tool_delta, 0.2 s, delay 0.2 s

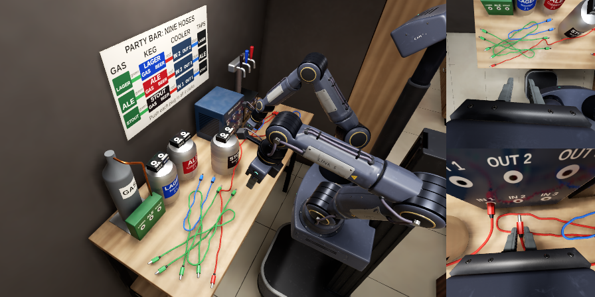R 128 912 1115, -36 91 22, 51 0 86, 14. L 95 596 505, -21 97 14, 57 0 82, 31. Base. Camera 1759, 0 68 73, 100 -1 0

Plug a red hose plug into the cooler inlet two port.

R507500504500500501486 L499500500 B500500500
